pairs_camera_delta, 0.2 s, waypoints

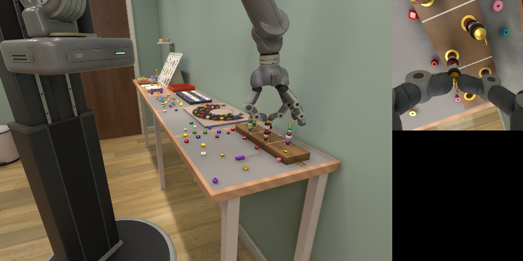R 239 -36 733, 10 93 35, 99 -7 -11, 4, tips 0 -18 158, 30 94 176, 0 10 160, -30 94 176. Base. Camera 1138, -3 -93 -36

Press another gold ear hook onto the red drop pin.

position x=-1 y=+2 z=+0 rotation rx=+0.0 ry=+0.0 rz=+0.1 grip=-4 thumb thumb_x=+0 thumb_y=+5 thumb_z=-2 index index_x=+0 index_y=+0 index_z=+0 middle middle_x=+0 middle_y=-8 middle_z=-4 ring ring_x=+0 ring_y=+0 ring_z=+0 | base forward=+0 left=+0 turn_left=+0.0
